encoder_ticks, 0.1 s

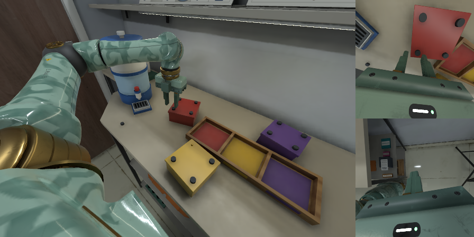R joints 121 130 -86 126 -112 99 -43, 295 -530 123, 49 9 -86, 16 -99 -1, 0. L joints 121 68 -104 107 134 -112 89, 480 368 94, 0 0 -100, 26 -97 0, 34. Torso joints 235. Base. Head 42 43. Camera 173 55 414, 54 49 -68, 67 -74 0
3427,3531,1067,3484,771,3174,1559,0,3430,2822,862,3260,3573,779,3059,34,235,0,0,2048,2526,2536

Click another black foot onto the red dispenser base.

3427,3531,1067,3484,771,3174,1559,0,3430,2821,862,3259,3573,779,3058,0,235,0,0,2048,2525,2536
